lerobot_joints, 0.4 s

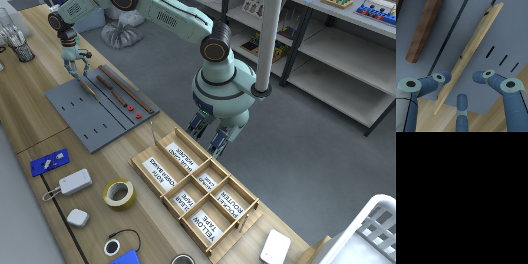R joints 50 48 65 21 61 -62, 420 -465 95, 15 10 -98, 99 3 15, 38, tips 0 -27 147, 23 13 147, -23 14 146. Torso joints 199. Base. Camera 604 620 810, -41 -47 -78, -75 66 0
{"j1.pos": 50.5, "j2.pos": 47.8, "j3.pos": 65.0, "j4.pos": 21.0, "j5.pos": 61.2, "j6.pos": -62.4, "grip.pos": 26, "thumb_x.pos": 0.0, "thumb_y.pos": -26.8, "thumb_z.pos": 146.9, "index_x.pos": 23.1, "index_y.pos": 13.4, "index_z.pos": 146.9, "middle_x.pos": -23.1, "middle_y.pos": 13.5, "middle_z.pos": 146.5, "t1.pos": 198.7, "forward.pos": 0.0, "left.pos": 0.0, "turn_left.pos": 0.0}

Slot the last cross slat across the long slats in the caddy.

{"j1.pos": 50.0, "j2.pos": 49.7, "j3.pos": 65.6, "j4.pos": 21.4, "j5.pos": 58.8, "j6.pos": -63.1, "grip.pos": 27, "thumb_x.pos": 0.0, "thumb_y.pos": -27.0, "thumb_z.pos": 146.9, "index_x.pos": 23.4, "index_y.pos": 13.7, "index_z.pos": 147.0, "middle_x.pos": -23.6, "middle_y.pos": 13.3, "middle_z.pos": 147.2, "t1.pos": 198.7, "forward.pos": -0.2, "left.pos": -0.2, "turn_left.pos": 0.0}
